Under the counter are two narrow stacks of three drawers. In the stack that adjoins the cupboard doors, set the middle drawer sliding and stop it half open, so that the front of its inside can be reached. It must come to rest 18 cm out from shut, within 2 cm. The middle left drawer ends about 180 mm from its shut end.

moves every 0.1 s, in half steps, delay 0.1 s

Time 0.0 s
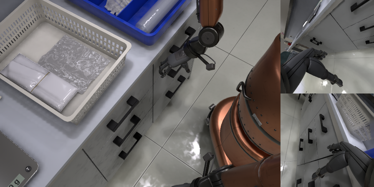C563 R525731389501600500401501485081t513490603i518589604m503590605r489590602e551619434 L519728281499600500599501515081t513510603i518411604m503411605r489410602e570611278

hold
R494508490498504500500
R487522475494510502500
R476538459488514503500
R466552446484520503500
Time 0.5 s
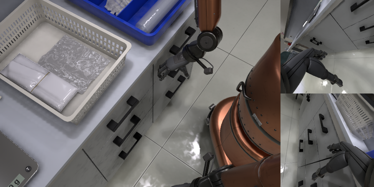C563 R523735386500600497400500490081t513490603i518589604m503590605r489590602e550622433 L519728281499600500599501515081t513510603i518411604m503411605r489410602e570611278

R459560440482524503500
R455564438482526503500
R453566438480526505500e483596469 Le500500500
R449566438480526505500e489598467
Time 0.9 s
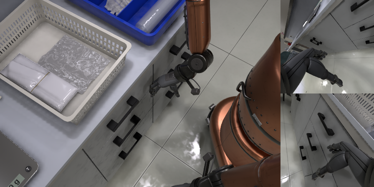C563 R514748372496599484400498508081t513490603i518589604m503590605r489590602e544639426 L519728281499600500599501515081t513510603i518411604m503411605r489410602e570611278

R447566442480526505500e496594464
R445566441480526505500e500592454
R441566443480526505500e506590448
R438566447480526503500e513588443
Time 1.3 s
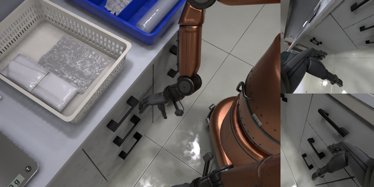C563 R502763358489595471404498528081t513490603i518589604m503590605r489590602e543660418 L519728281499600500599501515081t513510603i518411604m503411605r489410602e570611278

R442560453482524503500e517582441
R448552460484520503500e521572443
R457540470490514504500
R467528480
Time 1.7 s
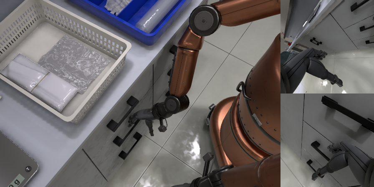C563 R491775348482590461410501544081t513490603i518589604m503590605r489590602e546677405 L519728281499600500599501515081t513510603i518411604m503411605r489410602e570611278

R480516489500502502500
hold
hold
R500498500
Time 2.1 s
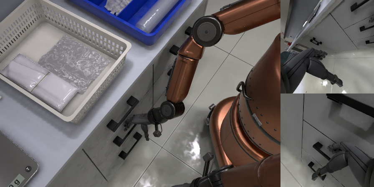C563 R487778346481590461411500545081t513490603i518589604m503590605r489590602e548682399 L519728281499600500599501515081t513510603i518411604m503411605r489410602e570611278

hold
R498510500
R496528504
R496542504
R498544502
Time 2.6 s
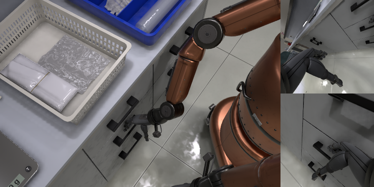C563 R487781346480590461411500545081t513490603i518589604m503590605r489590602e550684397 L519728281499600500599501515081t513510603i518411604m503411605r489410602e570611278

R500540500
R502532500e520524467
R504520496e509510474
R508506490e503502488
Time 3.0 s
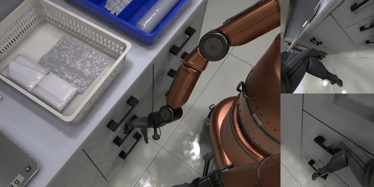C563 R487790347480590461411500545081t513490603i518589604m503590605r489590602e555691391 L519728281499600500599501515081t513510603i518411604m503411605r489410602e570611278

R519502487
R529500479498500498500
R539500470498498496500i500494502
R550502460498496496500i500490504
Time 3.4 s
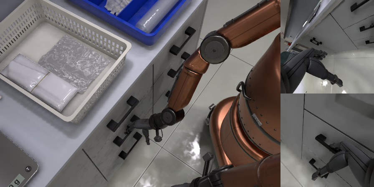C563 R489790345480590461411500546081t513490603i518597601m503590605r489590602e555691390 L518728281500600500599501515081t513510603i518411604m503411605r489410602e570611278

R564504449496496496500i499486506 L502498500
R579504438496496494500i499482508m501495501r501493503
R577504437498496494500i499480508m501495501r501493503 L502498498
R564506449498496494500i499483505m500498500r500497501 L498500500
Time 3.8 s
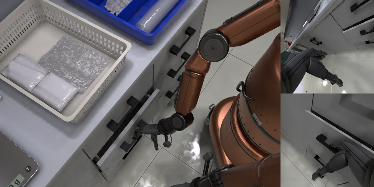C563 R499789338482590460411502545081t513489603i518595602m503591605r489592602e553689390 L519728281499600500599501515081t513510603i518411604m503411605r489410602e570611278

R562502453i500488503m500501500r500500499
R562498453496498496500m500501500r500501499 L500498502
R560498453496496494500i500495502e501494472
R554498458i500496501e501492470
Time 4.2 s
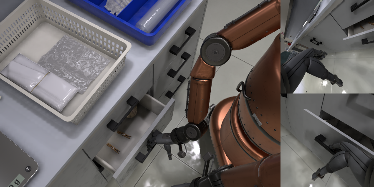C563 R512790328485590458410505543081t513490603i518584606m503590605r490589602e554690386 L519728281500600500599501515081t513510603i518411604m503411605r489410602e570611278

R544498466498498498500i500497501e505496476
R535500472498498498500i500497501
R527500479i500498501 L500500500
R521500483
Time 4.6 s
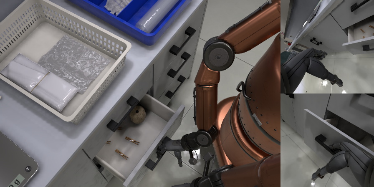C563 R521789321487589457410507542081t513489603i517586605m504589606r490590602e555689381 L519728281499600500599501515081t513510603i518411604m503411605r489410602e570611278

R515500489i500497501e501496488
hold
hold
R502498498i501498500m500501499
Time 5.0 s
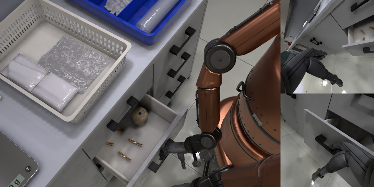C563 R523789320487589457410507542081t513489603i517587605m504589605r490590602e555688379 L519728281499600500599501515081t513510603i518411604m503411605r489410602e570611278

R500490500
R496480502m499502499
R496458502
R500438500i501499500
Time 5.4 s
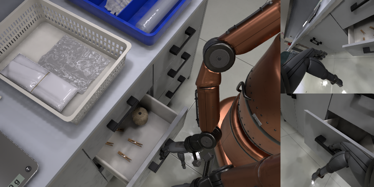C563 R523788320488589457409508542081t513489603i517587605m503587605r490590602e554687380 L519728281500600500599501515081t513510603i518411604m503411605r489410602e570611278

R506416494i501502499m500504499
R515402489i500506498
R527398479m501500500
R535406474e480442501
